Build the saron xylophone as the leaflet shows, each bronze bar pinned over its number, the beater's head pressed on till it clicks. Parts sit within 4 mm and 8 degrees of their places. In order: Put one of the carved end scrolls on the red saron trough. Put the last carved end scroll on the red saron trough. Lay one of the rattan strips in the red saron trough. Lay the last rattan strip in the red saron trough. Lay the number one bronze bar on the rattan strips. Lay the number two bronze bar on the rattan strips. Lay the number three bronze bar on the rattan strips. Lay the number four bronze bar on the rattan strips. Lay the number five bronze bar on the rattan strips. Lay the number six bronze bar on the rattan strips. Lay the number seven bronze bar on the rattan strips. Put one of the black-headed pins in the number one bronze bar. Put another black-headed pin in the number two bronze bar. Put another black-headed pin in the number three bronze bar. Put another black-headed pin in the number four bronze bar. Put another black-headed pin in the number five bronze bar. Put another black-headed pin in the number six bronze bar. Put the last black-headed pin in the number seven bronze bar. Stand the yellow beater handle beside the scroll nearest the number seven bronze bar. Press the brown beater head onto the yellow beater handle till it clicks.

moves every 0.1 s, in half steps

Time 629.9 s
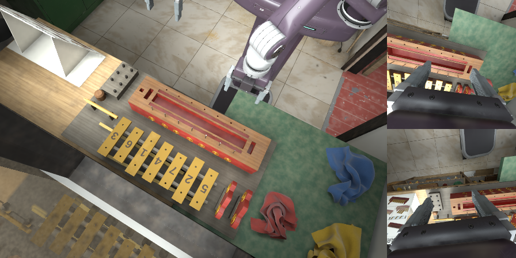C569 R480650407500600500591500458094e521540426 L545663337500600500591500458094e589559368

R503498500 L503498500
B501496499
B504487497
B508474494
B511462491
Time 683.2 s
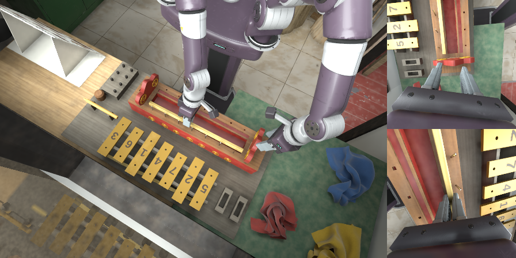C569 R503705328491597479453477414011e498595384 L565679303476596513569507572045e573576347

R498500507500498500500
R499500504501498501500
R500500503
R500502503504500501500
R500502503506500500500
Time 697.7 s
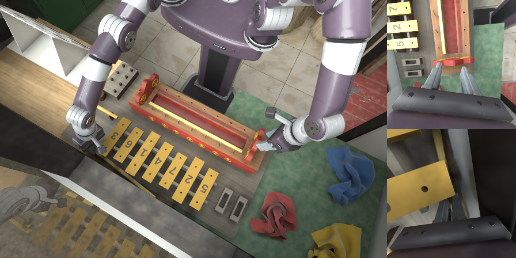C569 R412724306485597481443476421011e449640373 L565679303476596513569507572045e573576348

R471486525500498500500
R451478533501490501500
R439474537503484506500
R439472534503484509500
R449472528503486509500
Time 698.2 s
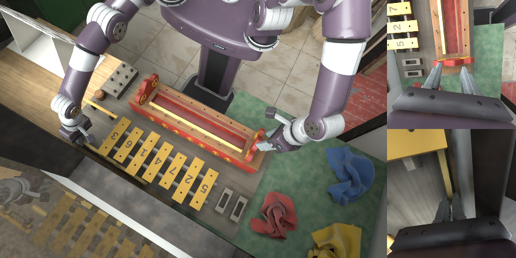C569 R399720313483597481452475416011e442633377 L565679303476596513569507572045e573576348

R463476519501490507500
R477484514
hold
R499496504500500500500
hold
hold
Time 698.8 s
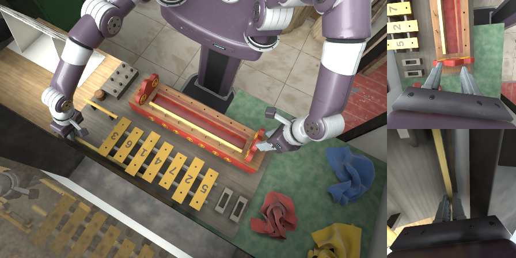C569 R394716316481596481456474414011e440631379 L565679303476596513569507572045e573576348

hold
R484488512501498504500
R466476522503496509500
R444462532505496511500
R430454540507496516500
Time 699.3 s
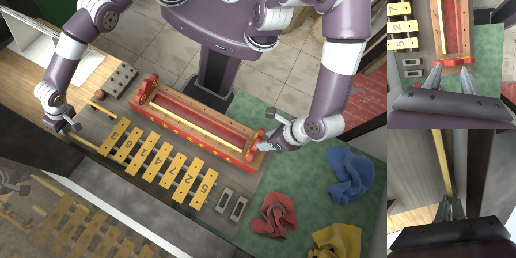C569 R385711321475595483460474412011e438628380 L565679303476596513569507572045e573576348

R422444546507496518500
R423438547510496521500
R430426543512498524500
R441418537514500528500
R454412533514500531500
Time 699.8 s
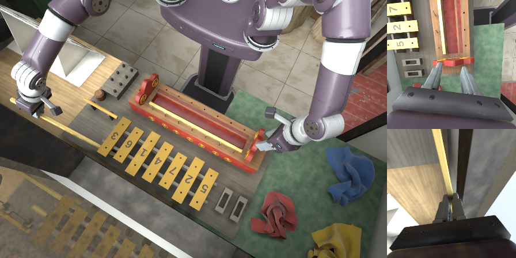C569 R367693331456589491468475409011e435618385 L565679303476596513569507572045e573576348

R461408529515500533500
R464406529514502528500
R468408531510504521500
R477418536500508503500
R492434541492512483500
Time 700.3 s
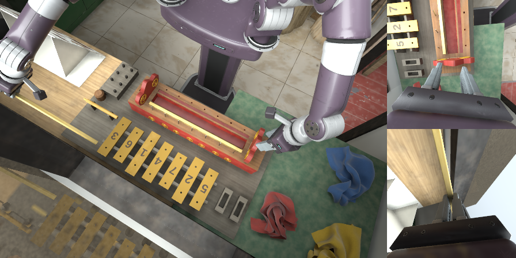C569 R359671339443582498468476408011e437605389 L565679303476596513569507572045e573576348

R523464539488514476500
R557498536488514479500
R590526535488516479500
R614540534488518479500
R625546534486518477500
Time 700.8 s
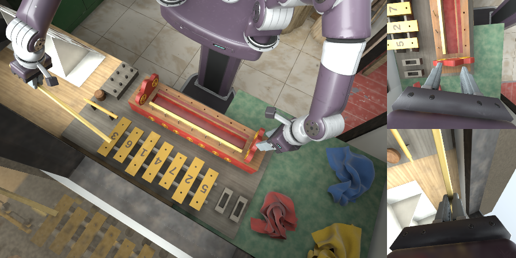C569 R379674348459591494452473417011e442590397 L565679303476596513569507572045e573576348

R630548533488516476500
R631544520489514477500
R632538501492508480500
R629530472495500483500
R625522451496494487500
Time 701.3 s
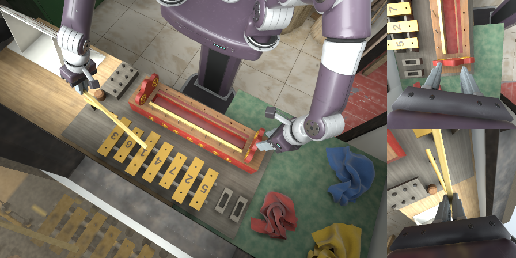C569 R412684347473596489442475423011e454583398 L565679303476596513569507572045e573576348

R624518438497492489500
R623514434496490490500
R620514434496490490500
R620514434496488490500
R620514434496488490500
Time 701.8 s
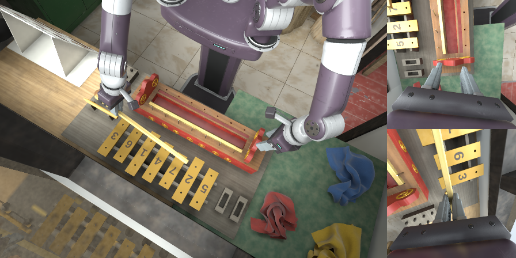C569 R443688329481597485447477418011e467586389 L565679303476596513569507572045e573576348

R621512435496490490500
R621512447496490490500
R619510468497490491500
R609502514497492491500
R598496564497494494500
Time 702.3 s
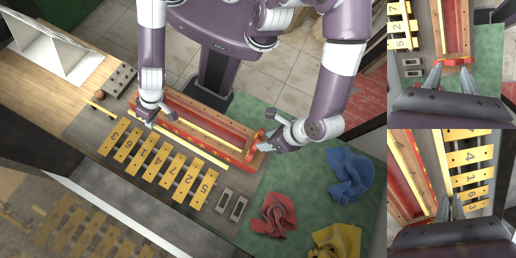C569 R473691323488598482452478415011e481589384 L565679303476596513569507572045e573576348

R585492596499496496500
R575492609
R565492607501500496500e530458554
R557496596e526466547
R544512574e522484529
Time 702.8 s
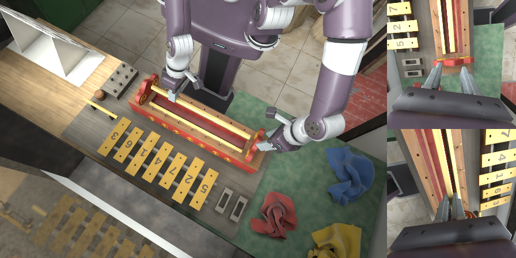C569 R491689348490597480453478415011e490577399 L565679303476596513569507572045e573576347

R532532553500498497500
R518546530
R507550513
R501542504
R500528503500500500500
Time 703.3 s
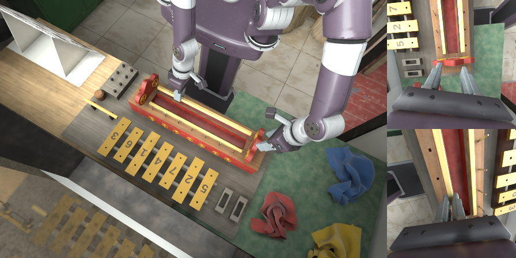C569 R494701352491598481453479414011e493583397 L565679303476596513569507572045e573576347

hold
R500500503
hold
hold
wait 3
R501506501
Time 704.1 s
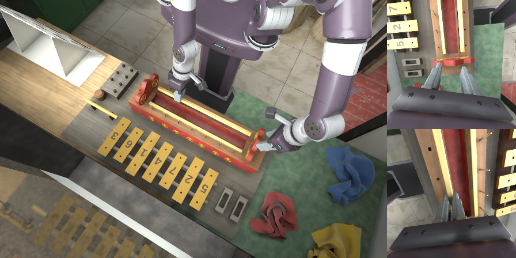C569 R494701352491598481453479414011e493584396 L565679303476596513569507572045e573576347

R503514500499500499500
R503514500
R500508500
R500504503e500510508 Le500498500
R499502504
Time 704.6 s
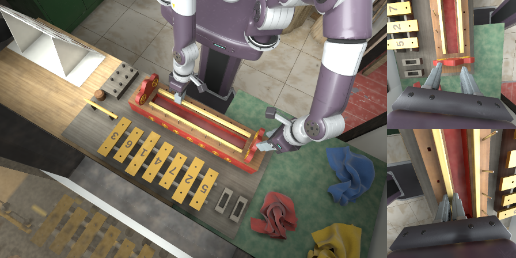C569 R494705352491598480453478414011e494587396 L565679303476596513569507572045e573576347

R497500508
R497498508
R498498507499500501500
R499500504
R500500503501500501500
